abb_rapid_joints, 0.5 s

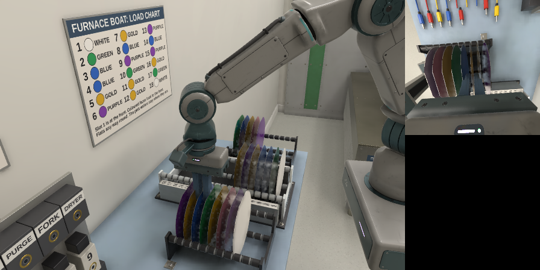R joints -38 31 -20 95 13 56 113, 546 215 148, 0 0 -100, 99 -17 0, 8. Torso joints 532. Base. Camera 404 749 572, 22 -87 -44, -97 -22 -5
MoveAbsJ [-38.4,31.4,-20.1,95.2,12.8,55.7,113.2], vmax, fine, tool0;
g_MoveTo 8.0;
Set_torso [532.1];
Set_base [0.0,0.0,0.0];

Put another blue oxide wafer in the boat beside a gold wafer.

MoveAbsJ [-38.4,30.2,-20.5,94.7,12.4,57.3,113.3], vmax, fine, tool0;
g_MoveTo 0.0;
Set_base [0.2,0.0,0.0];
